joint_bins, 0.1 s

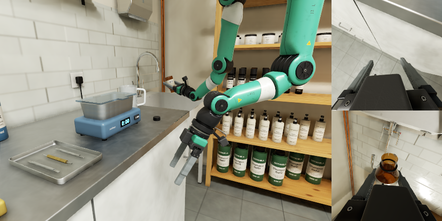R joints 54 -1 51 0 54 169, 246 -540 1012, 57 -79 24, 82 54 -19, 55. L joints 0 -8 83 0 -47 0, 329 200 826, 48 0 -88, 0 -100 0, 80. Torso joints 439. Base. Camera 424 689 1160, -12 -96 -27, -99 13 -1

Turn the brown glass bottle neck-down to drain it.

128 125 135 128 121 114 140 128 128 128 128 128 128 255 128 128 128 128
